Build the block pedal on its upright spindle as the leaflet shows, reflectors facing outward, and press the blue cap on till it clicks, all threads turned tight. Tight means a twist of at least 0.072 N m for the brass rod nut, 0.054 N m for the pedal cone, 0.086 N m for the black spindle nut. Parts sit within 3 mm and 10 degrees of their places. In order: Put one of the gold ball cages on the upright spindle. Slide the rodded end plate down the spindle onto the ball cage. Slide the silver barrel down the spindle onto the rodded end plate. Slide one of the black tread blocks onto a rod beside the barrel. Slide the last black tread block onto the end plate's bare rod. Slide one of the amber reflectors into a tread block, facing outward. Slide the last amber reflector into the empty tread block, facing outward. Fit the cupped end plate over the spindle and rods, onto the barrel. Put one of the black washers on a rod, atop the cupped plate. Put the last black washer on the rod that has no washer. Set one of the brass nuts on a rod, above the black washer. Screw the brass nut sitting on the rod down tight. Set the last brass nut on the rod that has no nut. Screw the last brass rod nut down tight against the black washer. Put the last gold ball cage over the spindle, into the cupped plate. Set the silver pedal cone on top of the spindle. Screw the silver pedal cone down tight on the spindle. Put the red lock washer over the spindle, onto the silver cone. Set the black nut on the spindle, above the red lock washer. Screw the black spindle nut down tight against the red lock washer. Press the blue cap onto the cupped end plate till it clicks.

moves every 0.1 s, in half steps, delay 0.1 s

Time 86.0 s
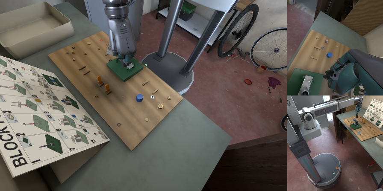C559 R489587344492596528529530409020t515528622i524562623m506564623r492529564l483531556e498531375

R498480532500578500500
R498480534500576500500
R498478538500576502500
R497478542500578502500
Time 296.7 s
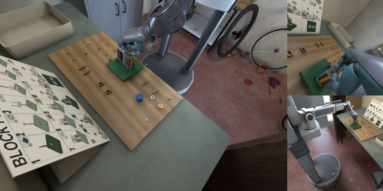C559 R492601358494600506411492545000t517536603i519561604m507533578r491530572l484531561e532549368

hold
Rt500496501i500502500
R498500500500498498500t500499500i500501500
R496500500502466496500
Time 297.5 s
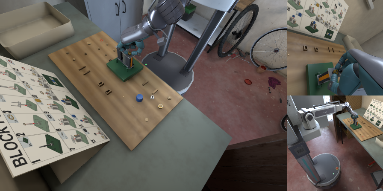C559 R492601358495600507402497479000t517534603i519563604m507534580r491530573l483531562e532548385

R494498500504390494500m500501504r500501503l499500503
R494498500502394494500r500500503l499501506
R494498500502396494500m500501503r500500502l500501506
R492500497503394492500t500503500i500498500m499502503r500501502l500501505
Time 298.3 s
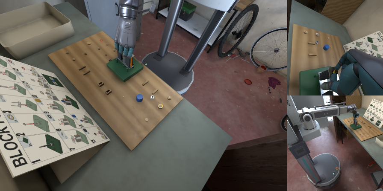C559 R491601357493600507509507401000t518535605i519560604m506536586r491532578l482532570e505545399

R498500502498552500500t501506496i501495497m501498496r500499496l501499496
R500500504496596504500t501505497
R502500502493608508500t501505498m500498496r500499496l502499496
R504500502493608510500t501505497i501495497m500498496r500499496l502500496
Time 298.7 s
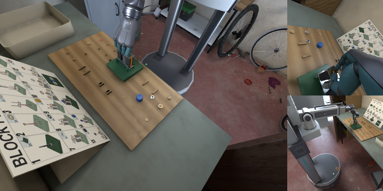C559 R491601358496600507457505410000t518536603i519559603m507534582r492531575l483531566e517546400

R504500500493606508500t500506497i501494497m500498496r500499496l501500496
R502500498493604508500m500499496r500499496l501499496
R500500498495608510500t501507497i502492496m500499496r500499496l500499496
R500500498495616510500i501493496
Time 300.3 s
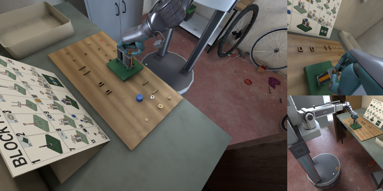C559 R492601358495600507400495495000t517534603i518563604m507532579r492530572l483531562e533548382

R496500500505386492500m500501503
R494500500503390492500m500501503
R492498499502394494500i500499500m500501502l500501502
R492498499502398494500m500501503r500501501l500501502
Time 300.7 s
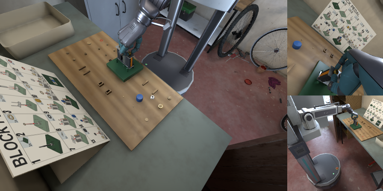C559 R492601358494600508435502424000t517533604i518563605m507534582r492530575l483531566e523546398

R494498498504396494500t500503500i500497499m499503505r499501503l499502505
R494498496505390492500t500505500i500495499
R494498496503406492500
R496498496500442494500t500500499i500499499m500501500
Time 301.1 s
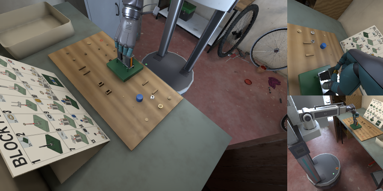C559 R491601358493600507503507400000t517535605i519560604m506536587r491531578l482532570e506545400

R498500498498500498500t501503497i501497498m500499497r500499497l501499499
R498502502496564502500t501507495i501494496m501498496r501499496l501499496
R500502504494602504500t501507496i501495497m500498496
R502500502494610506500i501495497m500498496r500499496l502499496
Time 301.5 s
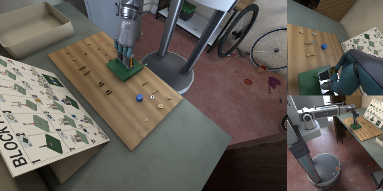C559 R491601358495600507471505404000t518536603i519559603m507535583r492531576l483532566e513546401

R502500500493606508500m500498496r500499496l501500496
R502500500493604510500t501508497i501493497m500499496r500499496
R502500500493604510500m500499496r500499496l501499496
R502500498495610510500m500499496r500499496l501500496
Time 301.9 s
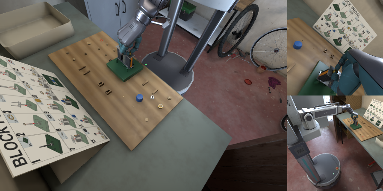C559 R492601359495600506413499451000t518537603i519559604m506533579r492529572l483531562e529547393

R502500498495618510500t500506497i501494497l501500498
R500500498493620510500t500502499i500498499m500500501r500501500l500501501
R500500498495614508500t500499500i500500499r500501502
R500500498498578506500i500501500
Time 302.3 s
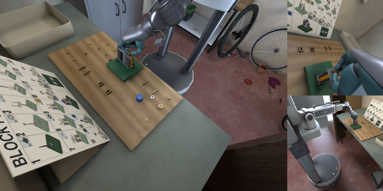C559 R492601358494600505406493533000t517536603i519560604m507533578r492530571l484531561e532549373

Rt500499500l500500502
R500500500502506500500t501498500i500501500
R498500500t501497500i500502500
Rt500497500
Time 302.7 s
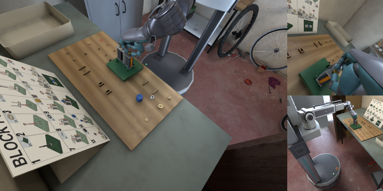C559 R492601358494600506411492546000t518534603i519562604m506533578r492530572l484531562e532549368

Rt500498500i499502500
hold
R498500500502476498500t500501500i499500500
R496500502504430494500
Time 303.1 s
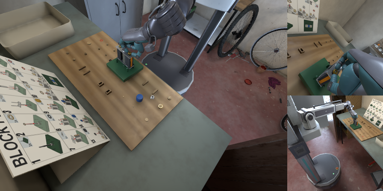C559 R492601358494600507409492540001t518532603i518563604m506533578r492530572l484531562e532549369

R496500502507396492500i500499500m500501503r500500502l500500502
R496498502507384492500m500502504r500501503l499501504
R494498502504386494500m500503506l499501504
R494500502502390494500m500501503r500501503l499501504
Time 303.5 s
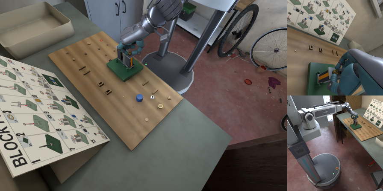C559 R492601358495600508407498464000t518533603i518563604m507534582r492531575l483532565e531547389

R494500500503392492500m500501503
R494498498505394492500
R492498497504394494500t500502500i500498500m500501503r499500502l500500504
R494498498505392492500t500504501i501496500
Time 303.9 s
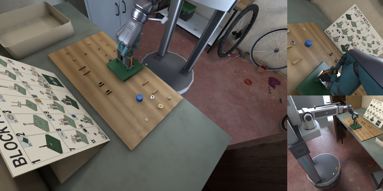C559 R491601358494599508459505409000t518534603i518562604m507535585r492531577l482532568e517546400

R494498496503396492500i501496499
R494498496501426492500t500500499i500499500
R496500498498472496500t500503497i500498498m500500499r500500497l500500499
R498502502498540500500t501507495i501495497m500498496r501499496l501499496
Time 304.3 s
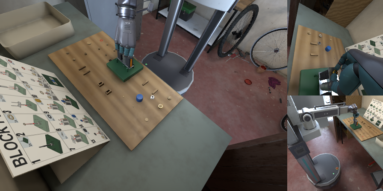C559 R491601357494600506510507401000t518535604i519560604m507536586r491531579l482532570e504545399

R500502504496590504500l502499496
R502500504494608506500t501504498i501496498m500498496r500499496l502500496
R502500502493608508500t500505498i500495498m500498496r500499496l502500496
R502500500493604510500i500494497m500498496r500499496l501499496
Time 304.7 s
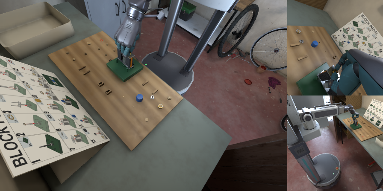C559 R491601358496600507443504418000t518537603i519559604m507534582r492530574l483531565e521546399

R502500498493606510500t500506497i501494497m500499496r500499496l501499496
R502500498493608510500t501508497i502492496m500499496r500499496l500499496
R500500498495614510500m500499496r500499496
R500502498495620510500t501504498i501496498m500499499r500500499l500500499
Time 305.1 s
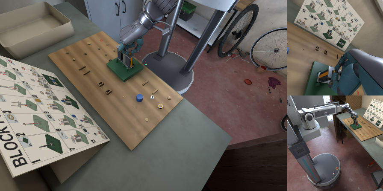C559 R492601359495600506402497483000t518537603i520559604m507532577r492529570l484530560e532548386

R502502498495622510500t500500499i499500500m500500502r500501502l500500502
R502500498495594508500t500499500i499501500m500501503
R498500498500548504500
R498500500t500498500i500500499
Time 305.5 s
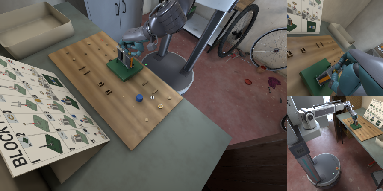C559 R492601358494600506411492545000t517536603i519561604m507532579r492530572l483530561e532549368

Rt500498501i500501500
Rt500496501i499502500
Rt500498500i499502500
R498500500500496500500t500500499
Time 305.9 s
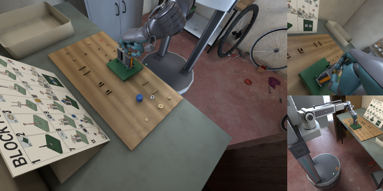C559 R492601358494600507412492546000t518533604i518562604m507533579r492530572l483530561e532549368

R496500502502458496500
R496500502504414494500
R496500502507390492500i500499500m500501502r500500502l500500503
R496500502505384492500t500500501m500501503r500501503l499501505
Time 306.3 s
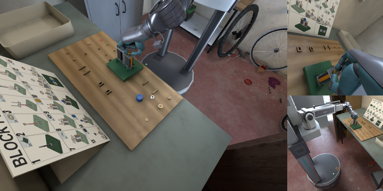C559 R492601358495600508400495496000t518534603i518563604m507533579r492530572l483530562e533548381

R496498500504388494500m500503505
R494498500504390494500r500501503
R494498500502394494500m500501503l500501502
R492498499502398494500m499501502l500501503
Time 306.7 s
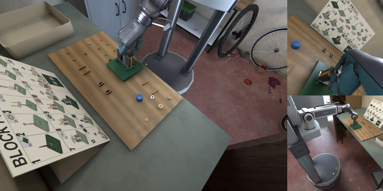C559 R492601358494600508433502426000t518534604i518562604m507535584r492531576l482531566e524547397

R492498497505398492500t500503500i500498500m499501503r499501502l500501504
R494500496505392492500t500505500i501496500
R496498496503402492500
R496498498500436494500t500500499i500499499
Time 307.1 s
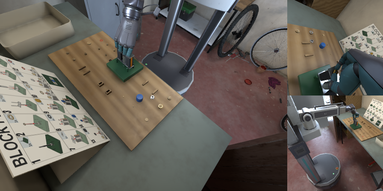C559 R491601358493599507501507400000t518536605i519560605m506536587r491532578l482532570e507545400

R496500500498492496500t500503497i500497498m500500498r500499497l500500499
R498502502496558502500t501506496i501494496m501498496r500499496l501499497
R500502502496600506500i501495497l502499496
R502500502494608506500i501495497m500498496r500499496l502500496
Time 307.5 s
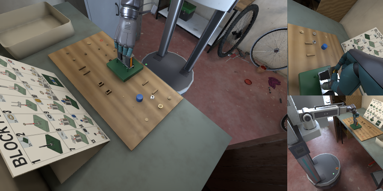C559 R491601358494600508473506404000t518536603i519559603m507535584r491531576l482531567e514546401

R502500500491606507500t501506497i501494497m500498496r500499496l502500496
R502500500493604510500t500508497i501493497m500498496r500499496l501499496
R502500500493604508500m500499496r500499496l501499496
R502500500493610508500m500499496r500499496l500499496
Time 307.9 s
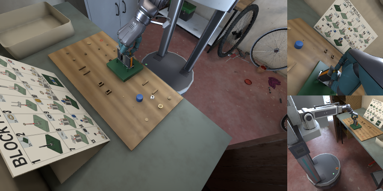C559 R492601358496600506413499450000t517537603i519560604m507533579r491530572l484530562e529547393

R502502498495616510500t501506497i501494497l500500498
R500502498495620510500t501502499i501497499m500499500r500500499l500500501
R500500498495618510500t500499500i500500499m500500502r500501502
R500500498498582506500i500501500l500500502
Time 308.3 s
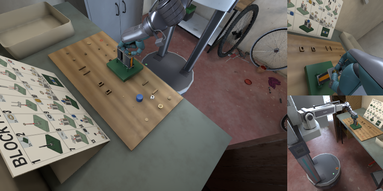C559 R492601358494600505406493532000t518536604i519560604m507532578r491530571l483530560e533549373

R498500498502534502500t500499500m500501502
R498500500502508500500t500498500i500501500
Rt500497500i499502500
Rt500497501i499502500
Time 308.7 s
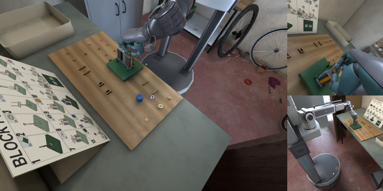C559 R492601358494600506412492546000t517534603i519562604m507533579r491530572l483530561e532549368

Rt500498500i499502500
hold
R498500502t500500499i499502500
hold
R498500502500484498500t500500501i499501501m499504506r500500505l499502509
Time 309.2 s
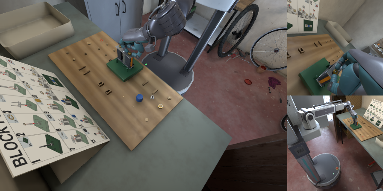C559 R492601358494600506412492546000t517532603i518563604m507533579r491530572l483530561e532549368

R496500502504440494500
R496500502507402492500i500499501r500501504l499502508
R496500502505386492500t500501500m500501503r500501502l500501502
R496500502504386494500l500501502
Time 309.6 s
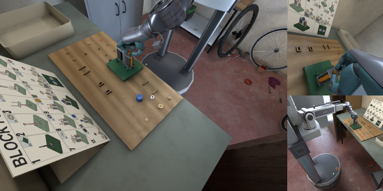C559 R492601358495600508400495498002t517532604i518564605m506536585r491531578l482532570e532548384

R494498500504390494500
R494498500504392494500m500500501
R494498500502396494500
R494500498503398492500i500499499
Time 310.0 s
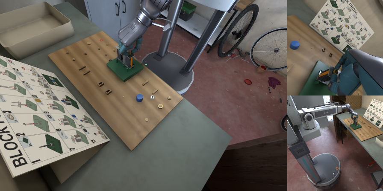C559 R492601358494599508432502427001t517533604i518563605m506536587r491531579l482532570e523546398

R492500495505394492500t500503500i501495499
R494498496505392492500t500504500
R494498496503416492500t500504500
R496498498500454494500t500501499i500499499m500500499r500500499
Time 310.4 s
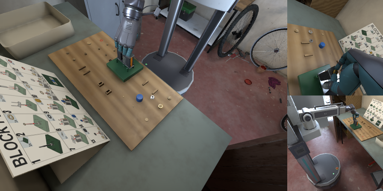C559 R491601358493599507500508400000t517535605i519560605m506536587r491531579l482532570e506545399

R498500500498520498500t501504496i501496497m500499496r500499496l501499497
R500502502496580504500t501506495i501494496m500498496
R502502504494608506500t501505497i501496497m500498496r500499496l502499496
R502500502491608507500i501495498m500498496r500499496l502500496
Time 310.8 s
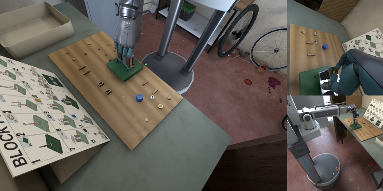C559 R491601358495600508475506404000t518536603i519559603m506535583r491531576l482531568e515546400

R502498500491604507500t501505498m500498496r500499496l502500496
R502500498493606510500t501506497i501494497m501499496r500499496l501499496
R502500500495608510500t501508497i501492496m501499496r500499496l501499496
R502500498493612510500m500499496r500499496l500499496
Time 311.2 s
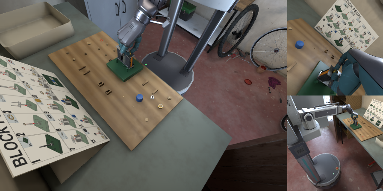C559 R492601359495600507414500448000t518537603i520559604m507533579r492530572l484531563e530547392

R500500498493618510500t500505498i500494497m500499498r500500498l500500498
R500500498495622510500t500501499i500499499m500500501r500500501l500500502
R500500498497606508500t500499500i500501500m500501503r500501503
R500500498500564506500
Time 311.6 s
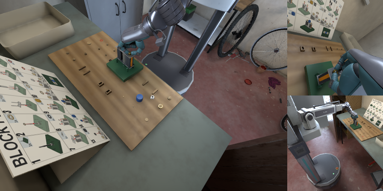C559 R492601359495600506405493529000t518537603i519560604m507532577r492529571l483530561e532549371

Rt500498501i500501500
hold
Rt500496500i500502500
Ri500502500
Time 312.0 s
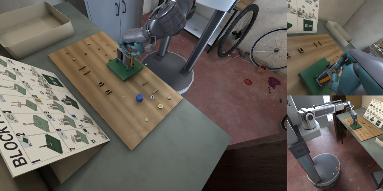C559 R492601358494600507412491546000t518535604i519562605m507533579r492530573l484530562e532550368

R498500500500476498500t500499499i500501500
R496500502502430494500
R494500502505396492500
R494500502505386492500l500501501
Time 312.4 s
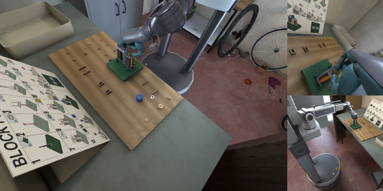C559 R492601358495600507401494515000t518533603i519563605m507533579r492530573l484530562e533549379

R494498502504386494500m500500502r500500501l500501502
R496498500504390494500m500501504r500501503l499501504
R494498500504394494500t500500501i499500500m500502505l499501505
R492498499502396494500m500502505r500501503l499501505
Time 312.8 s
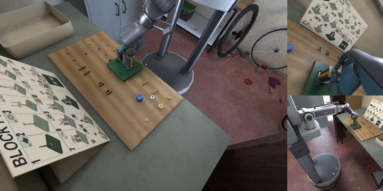C559 R492601358495600508421501438000t518533603i519563605m507534582r492530575l483531565e525547396

R492498497502396494500t500501501i499498500m499502504r499501503l499501505
R494500496503392492500t500505500i500495499
R494500496503394492500
R496498498500424494500t500502500i500499500
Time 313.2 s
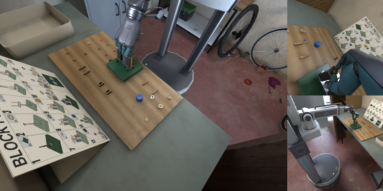C559 R491601358494600507486506401000t518535604i518561604m506536586r491532578l482532570e508546400

R496498498t500502498i500498498r500499498l501500500
R498500500498532500500t500505496i501495497m501499496r501499496l501500497
R498502502496586504500t501507495i502493496m501498496l502499496
R502500504494608506500m500498496r500499496
